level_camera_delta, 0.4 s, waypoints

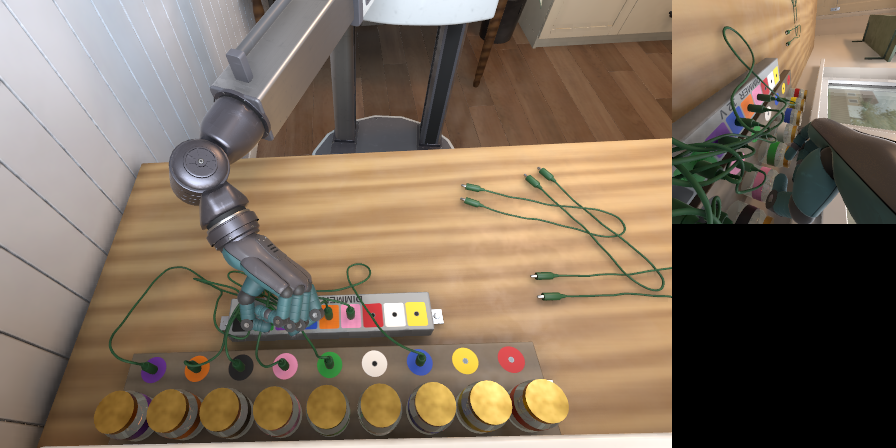R -98 477 146, -12 63 -76, 99 0 -16, 7, tips 17 29 104, 18 66 105, 6 36 87, -9 31 78, -18 32 71. Base. Camera 582, -4 83 56, 100 5 0

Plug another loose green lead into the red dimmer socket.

R619501587526481506501t500499500i499500500m500500500r500500499l501500500 B500500500
